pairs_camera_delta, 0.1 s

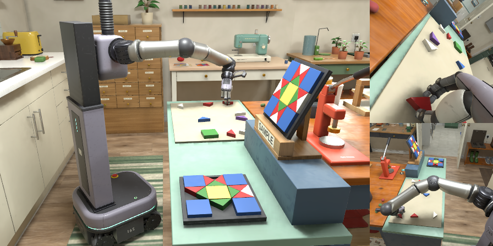R 219 -111 1525, 0 93 36, -24 35 -91, 19, tips 13 23 104, 20 54 105, 5 54 105, -8 34 54. Base. Camera 1269, 0 -93 -36

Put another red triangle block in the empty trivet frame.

position x=+0 y=+0 z=+0 grip=-15 thumb thumb_x=+1 thumb_y=+8 thumb_z=-2 index index_x=-1 index_y=-5 index_z=-1 middle middle_x=+0 middle_y=-3 middle_z=-1 ring ring_x=+0 ring_y=+0 ring_z=-2 | base forward=+0 left=+0 turn_left=+0.0
